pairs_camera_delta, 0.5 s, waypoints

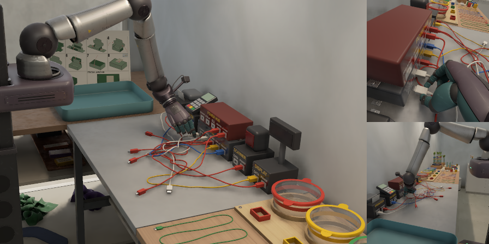R 34 43 2027, 41 78 47, 33 35 -88, 6, tips 15 32 124, 16 61 125, 7 45 63, -10 43 56, -22 42 52. Base. Camera 799, 4 -93 -36

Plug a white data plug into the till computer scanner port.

position x=+8 y=-1 z=+4 rotation rx=+0.2 ry=+0.4 rz=-0.3 grip=-6 thumb thumb_x=+2 thumb_y=+7 thumb_z=-1 index index_x=+1 index_y=-6 index_z=-2 middle middle_x=+0 middle_y=+0 middle_z=+0 ring ring_x=+0 ring_y=+0 ring_z=+0 little little_x=+1 little_y=+0 little_z=-1 | base forward=+0 left=+0 turn_left=+0.0
